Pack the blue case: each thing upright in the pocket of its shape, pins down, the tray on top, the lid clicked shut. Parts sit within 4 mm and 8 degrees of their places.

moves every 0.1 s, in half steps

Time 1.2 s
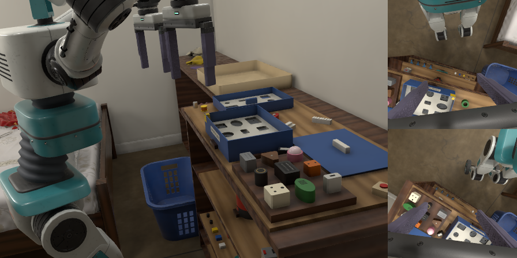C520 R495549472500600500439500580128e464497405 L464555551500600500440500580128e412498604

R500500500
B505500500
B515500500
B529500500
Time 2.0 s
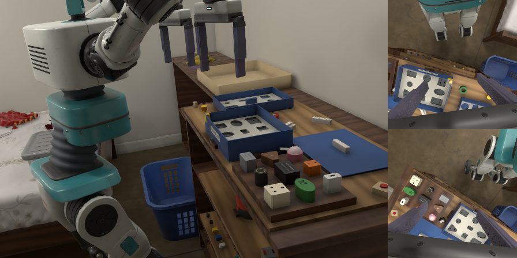C520 R514549486500600500439500580128e483497419 L483555565500600500440500580128e431498619

B560500500
B556500501
B549500501
B539500500
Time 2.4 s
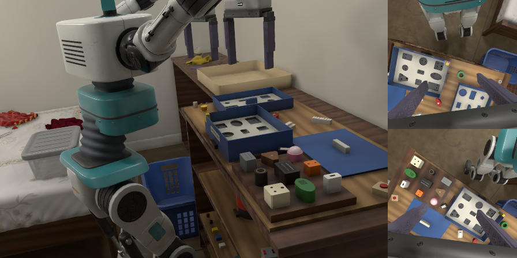C520 R536549503500600500439500580128e503497435 L505555582500600500439500580128e450498634

B526500500
B512500500
B502500495
B499500483
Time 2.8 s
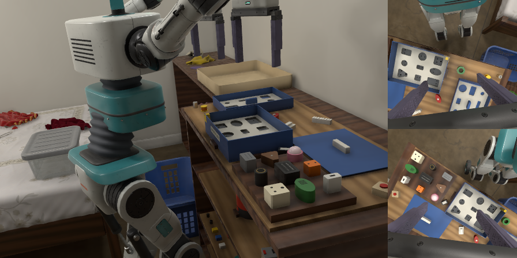C520 R539549504500600500440500580128e508497439 L508555584500600500440500580128e457498638

B499500468
L502500498 B500500455
R500500498 B501500444
B501500435
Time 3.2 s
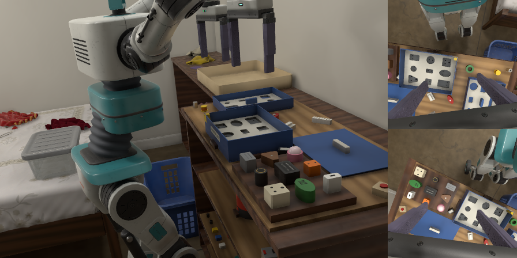C520 R533549488500600500453500588128e495497429 L514555571500600500453500588128e469498633

R498500498 L500500498 B500500430
B500500428
B500500429
B500500434
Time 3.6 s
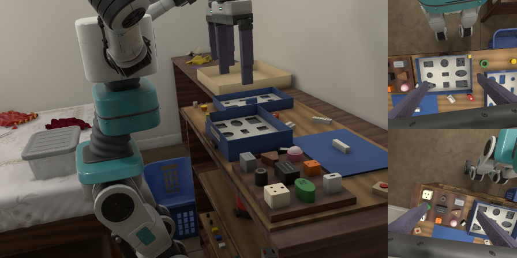C520 R519549466500600500473500596128e469498416 L519555551500600500473500596128e488498621

B500500442
B500500453
L500500502 B500500465
R502500501 B500500480
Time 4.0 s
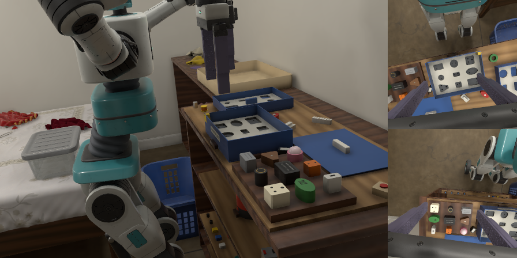C520 R509549455500600500486500599128e450498411 L520555539500600500486500599128e499498612

hold
R503500501 L501500502
R501500502 L501500502
hold
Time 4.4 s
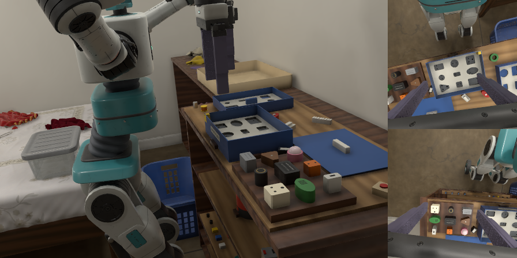C520 R509549455500600500486500599128e449497411 L520555539500600500486500599128e500498611

hold
hold
E508511
E520530
E529544
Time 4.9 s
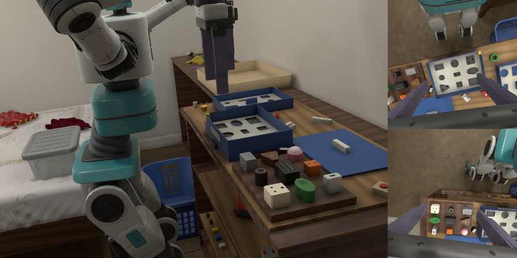C520 R509549455500600500486500599128e449497411 L520555539500600500486500599128e500498611

E527540
hold
hold
hold
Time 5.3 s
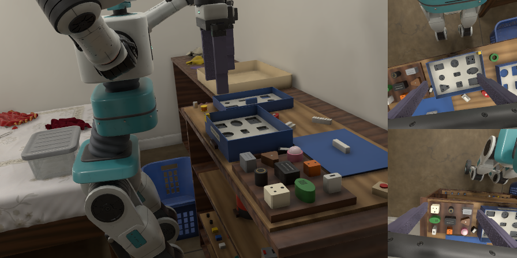C520 R509549455500600500486500599128e449497411 L520555539500600500486500599128e500498611

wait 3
L500500502
L498500511
L495500527
L491500561
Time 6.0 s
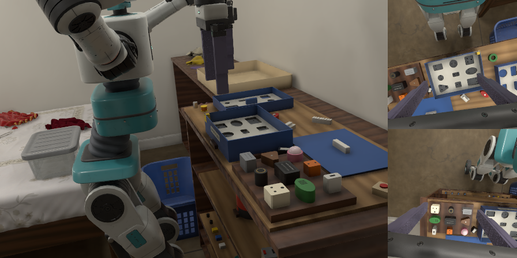C520 R509549455500600500486500599128e449497411 L519555542500600500486500599128e500498614

L487500594
L485500615
L484500621e457512606
L482500621e446514604
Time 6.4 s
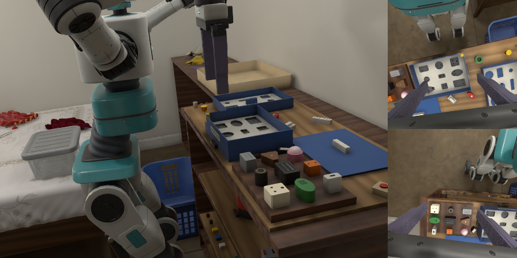C520 R509549455500600500486500599128e449497411 L517555565501600499486501599128e493501636

L481500624e439520599
L481500624e434526594
L483500623e430528584
L483500623e425532577
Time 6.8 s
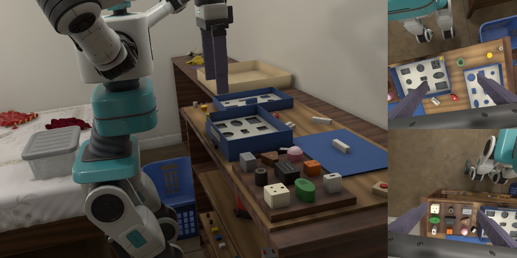C520 R509549455500600500486500599128e449497411 L513555592501600499486501599128e479506657

L483500623e420532570
L483500625e416530561
L483500625
L483500623
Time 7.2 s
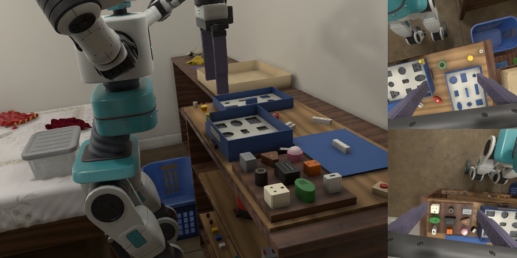C520 R509549455500600500486500599128e449497411 L509555615500600499486501599128e460514670

L483500623
L483500617
L486500607
L490502575
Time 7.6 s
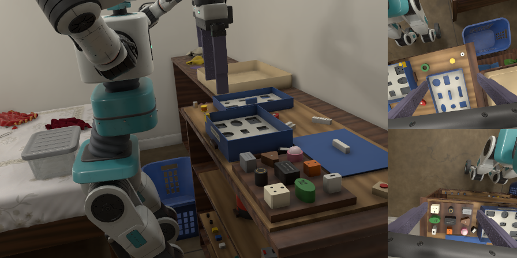C520 R509549455500600500486500599128e449497411 L505555643500600499486501599128e445520676

L496504542
L499504518
hold
hold
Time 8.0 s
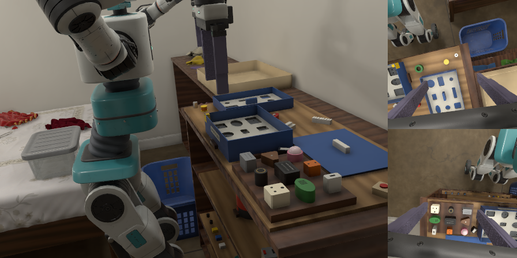C520 R509549455500600500486500599128e449497411 L504556649500600500486500599128e443522677

hold
hold
R502500498500502500500
R505502493502508500500
R510502488506514497500
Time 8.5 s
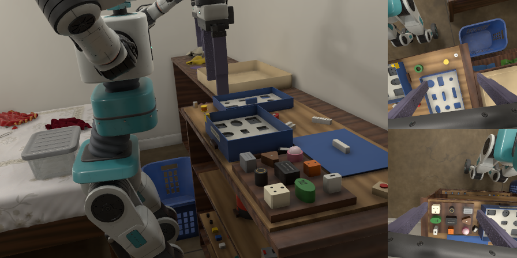C520 R509550454500600501490499599128e449497411 L504556649500600500486500599128e443522677

R515504483507522497500
R520508476509530496500e497534486
R523514471512536498500e501546482
R527518470514538499500e505552481
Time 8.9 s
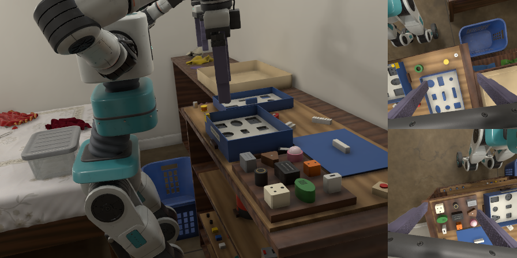C520 R514552449504600509513490599128e448505408 L504556649500600500486500599128e443522677

R533522467514542499500e509554484
R537530469514546501500e512558486
R540536472513548506500e522558488
R543540478512548508500e533556492
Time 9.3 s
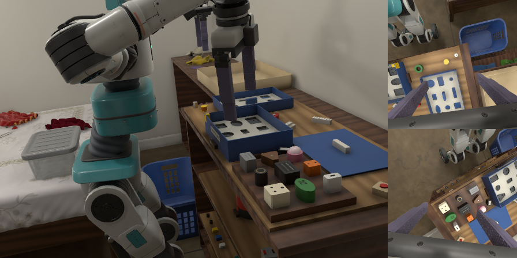C520 R522558442506598519547481586128e451517405 L504556649500600500486500599128e443522677

R546544485510546510500e540556495
R549544491508544513500e549552499
R552542496505542513500
R553540502500540512500e557536510
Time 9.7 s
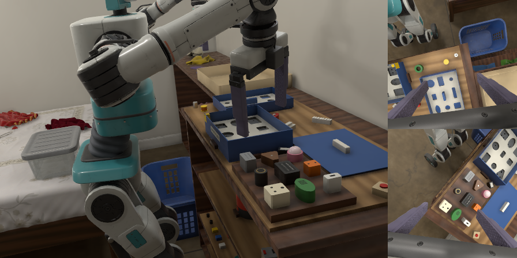C520 R533568441504597523574482565128e462529405 L504556649500600500486500599128e443522677

R552536504496538511500
R552528504492536512500
R550522505488534510500
R548514505485530507500e557504522
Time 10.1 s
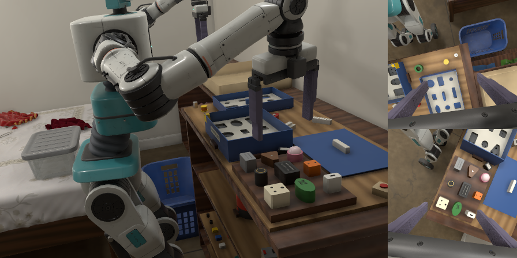C520 R544574442500599516590493544128e477538410 L504556649500600500486500599128e443521677

R543506502485528505500e530444511 Le502502498
R538498497484526503500e525446512
R535496493484526501500e527460513 Le498500500
R529496494486520501500e523476514
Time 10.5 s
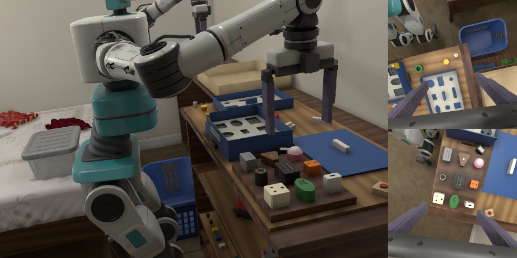C520 R552574442499600505596499527128e485529413 L504556649500600500486500599128e443521677

R520496496490514500500e518490511
R513496495491508498500e509490506
R507498497496504499500
hold
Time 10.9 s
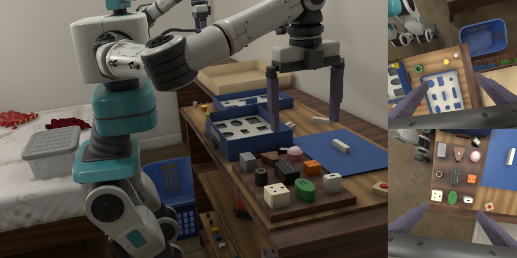C520 R555573441500600500598500521128e488527415 L504556649500600500486500599128e443521677

hold
hold
R500508500500500500460
R500522500500500500460
R500548500500500500460
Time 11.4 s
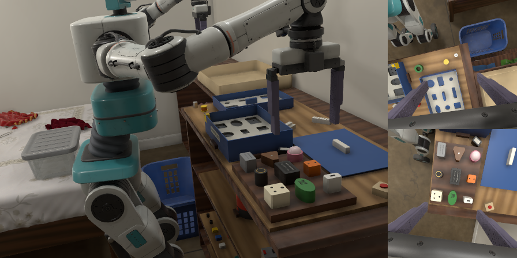C520 R555575441500600500598500521128e487528414 L504556649500600500486500599128e443521677

R498570500
R498584500
R500586500500500500460
R500584500500500500464
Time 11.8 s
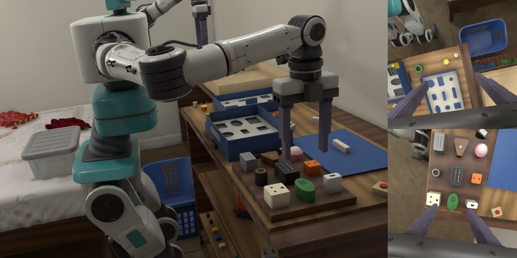C520 R555592441499600500598501521069e485532413 L504556649500600500486500599128e443521677

R500578500
R500554500
R500530500
R500512500
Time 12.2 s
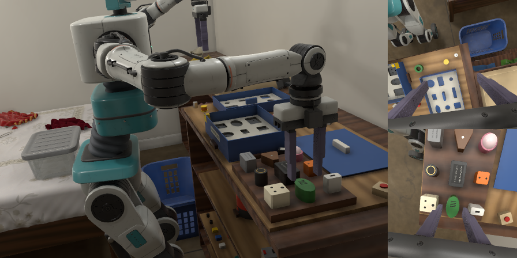C520 R555604441499600500598501521052e485535413 L504556649500600500486500599128e443521677

hold
hold
R500506500
R502516500
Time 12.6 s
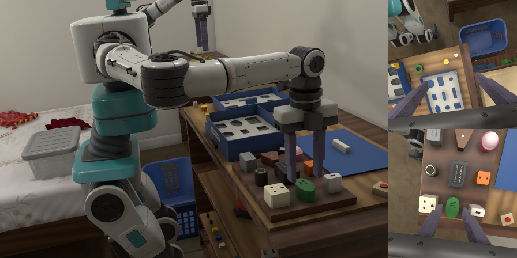C520 R555605441500600500598500521052e485535413 L504556649500600500486500599128e443521677

R502532500
R500542500
R500534500
R500522500502500498460
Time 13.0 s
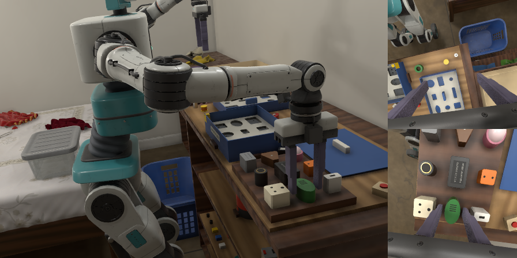C520 R555613441500600500598500521052e486537414 L504556649500600500486500599128e443521677

R500510500500500498460
R500504500500500500460
hold
hold
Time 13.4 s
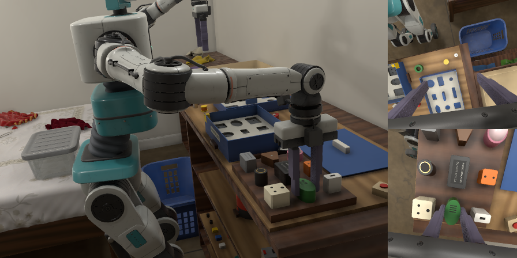C520 R555614441500600500598500521038e485537414 L504556649500600500486500599128e443521677

R500498500500500500490
R500496500500500500490
R500486500500500500490
R500470500
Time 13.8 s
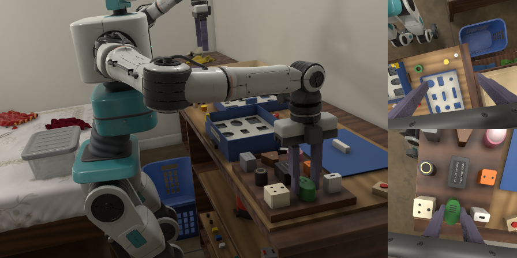C520 R555612441500600500598500521037e485537413 L504556649500600500486500599128e443521677

R500434500
R499404504
R495404519
R490424543e513480506
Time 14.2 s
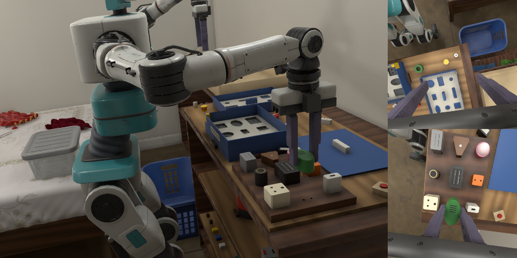C520 R554594444501600500598499521037e485533413 L504556649500600500486500599128e443521677

R484456578e525486512
R477484606e532494518
R474498623e542500527
R473500625e549500533
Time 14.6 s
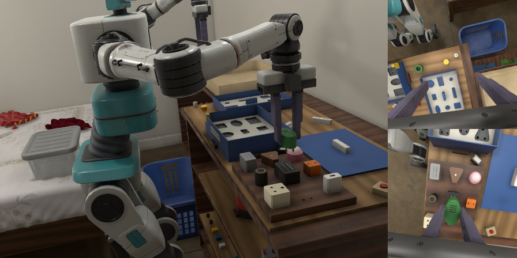C520 R549590467500600499598500521037e492531417 L504556649500600500486500599128e443521677

R473502625e554500541
R475500625
R475500627
R473500627
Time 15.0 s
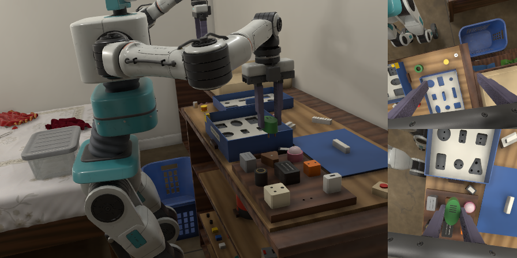C520 R544590494500600499598500521037e505532428 L504556649500600500486500599128e443521677

R473500625
R475500625
R475500627e554496592
R473500627e550494601
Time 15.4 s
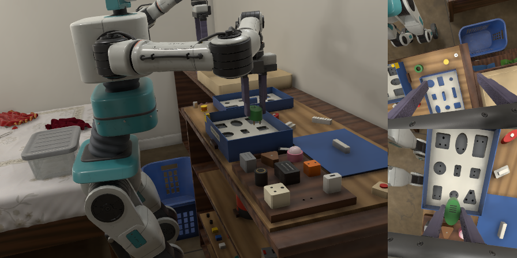C520 R538590522500600499598500521037e518531447 L504556649500600500486500599128e443521677

R475498625e540494604
R475500625e531494608
R475500625
R474504623
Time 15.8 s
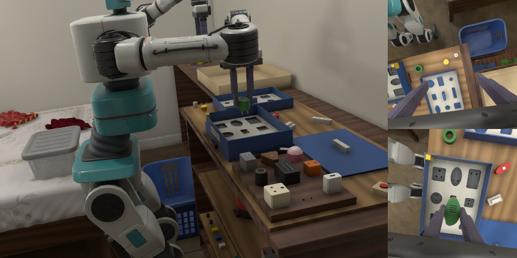C520 R532590549500600499598501521037e525530472 L504556649500600500486500599128e443521677

R475522617502498500500
R480544599
R488560563
R496566531
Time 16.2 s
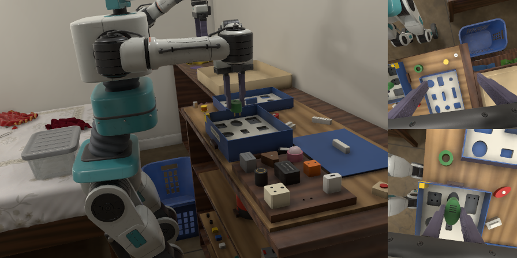C520 R528600567499600499598501522037e525534492 L504556649500600500486500599128e443521677

R500552508
R500530500
R502512500
hold
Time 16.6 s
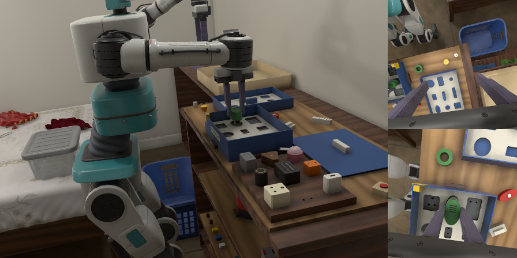C520 R528606568500600500598500522037e524538493 L504556649500600500486500599128e443521677

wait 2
R500502498
R500506498
R500508498
R500508500
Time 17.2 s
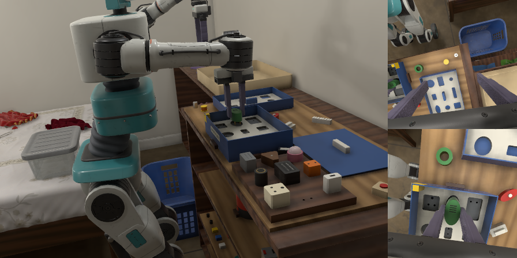C520 R528607568500600500598500522037e524538493 L504556649500600500486500599128e443521677

R500510500
R500510500
R500510500
R500510500
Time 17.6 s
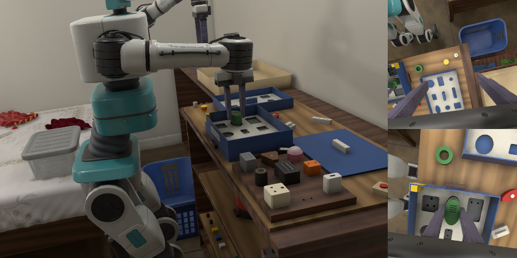C520 R528609568500600500598500522037e524539493 L504556649500600500486500599128e443521677

R500510500
R500508500
R500508500
R500510500
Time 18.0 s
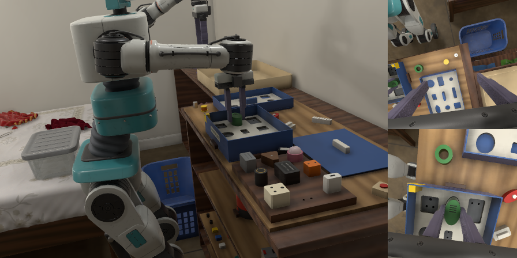C520 R528611568500600500598500522037e524540493 L504556649500600500486500599128e443521677

R500510500
R500510500
R500506500
hold
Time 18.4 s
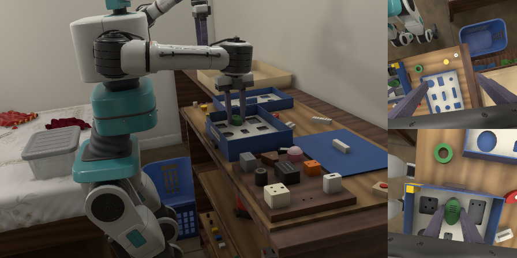C520 R528613568500600500598500522037e524541493 L504556649500600500486500599128e443521677

R500502500
hold
hold
R500502500500502500510
R500502500500502500506
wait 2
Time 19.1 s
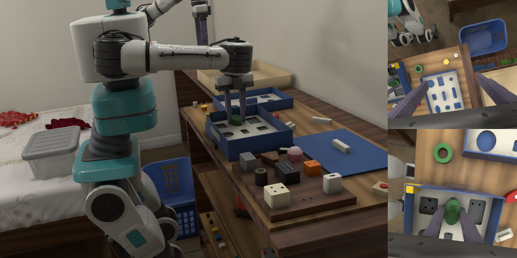C520 R528613568500600500598500521037e524541493 L504556649500600500486500599128e443521677

hold
hold
R500494500
R500482500
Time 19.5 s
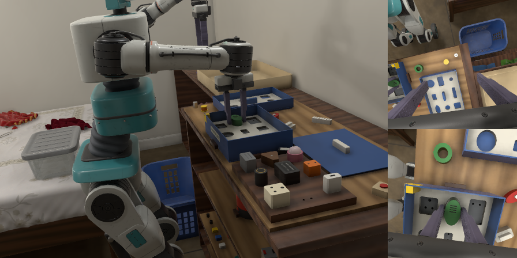C520 R528613568500600500598500521043e524541493 L504556649500600500486500599128e443521677

R500462500
R500438500
R506434489500506500508
R512454467500518500500
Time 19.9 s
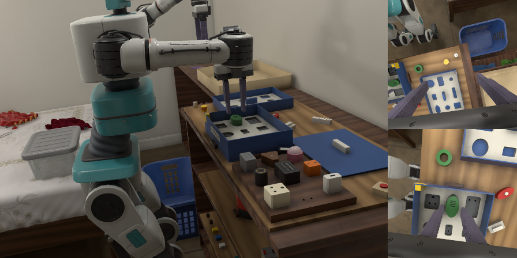C520 R529602567500600500598500519043e525535492 L504556649500600500486500599128e443521677

R525478440500534500514
R539494415500550502500
R546500398500560502500
R547502391498562500500
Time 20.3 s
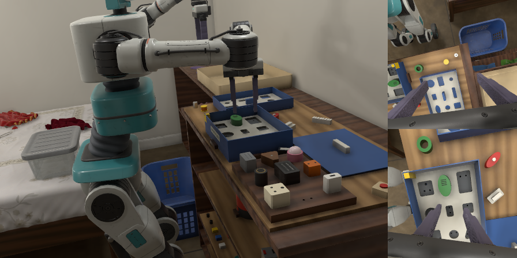C520 R536599550500600501599500485057e525535475 L504556649500600500486500599128e443521677

R547500391498562500500
R547500391498564500500
R547500391500564500500
R547500391500562500500
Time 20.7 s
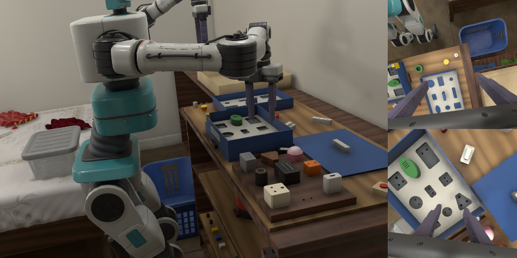C520 R546599526500600501580500441057e521535455 L504556649500600500486500599128e443521677

R547500391498562500500
R547500391498564500500
R545504396498562500500 L500500500
R542512400498556500500
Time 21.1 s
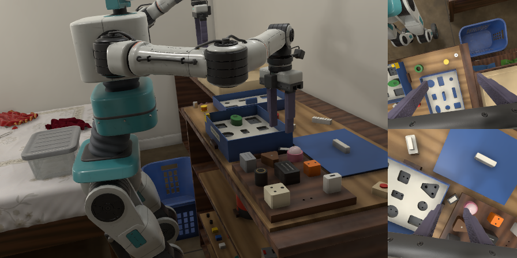C520 R555599505500600501549501413057e514535440 L504556649500600500486500599128e443521677

R534516422500544500500
R522520453500528498500
R510516478498512498500
R503508493498504500500
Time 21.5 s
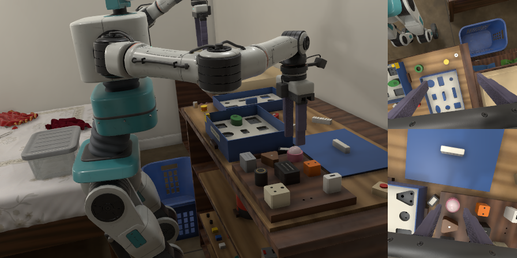C520 R561603491500600500522500403057e510536435 L504556649500600500486500599128e443521677

hold
R500500500
hold
R500504500
R498512502
